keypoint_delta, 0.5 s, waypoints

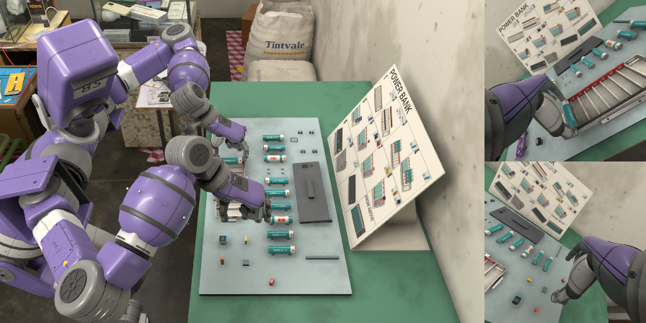R 2 749 632, 0 100 -1, 100 0 0, 51, tips 15 2 124, 15 92 126, 6 44 75, -10 41 66. L -38 868 952, 2 100 1, -100 2 1, 40, tips 15 -8 125, 15 -83 126, 7 -45 63, -10 -43 56. Base. Camera 911, -1 68 73, 100 1 0

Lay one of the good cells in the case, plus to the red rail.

R500500500t500500501i500500500m500500500r500500500 L504501500491498500500501500t500502500i500498500m500500500r500500500 B500500500
